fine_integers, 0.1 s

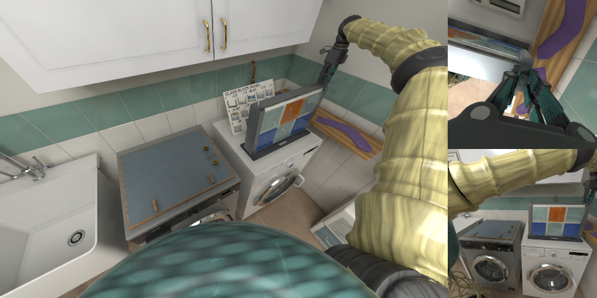R 900 -698 1221, 0 0 -100, 37 -93 0, 18. Base. Head -8 48. Camera 128 -13 1589, 66 -9 -75, -14 -99 0
89993,-69792,122105,-30843,-5871,-1,1837,0,0,0,-1410,8413

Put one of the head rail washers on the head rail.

90050,-69745,121812,-30849,-5879,13,1070,2,1,0,-1410,8400
